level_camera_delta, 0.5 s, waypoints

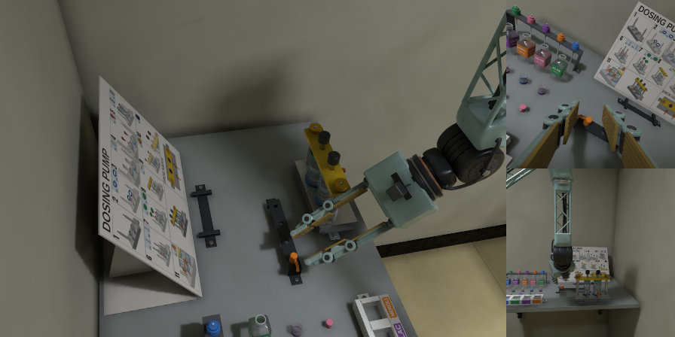R 142 785 538, -77 61 -18, -43 -30 85, 48. Base. Camera 885, 3 73 68, 100 -4 0

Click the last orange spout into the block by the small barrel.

R480501497542462467489 B500500500
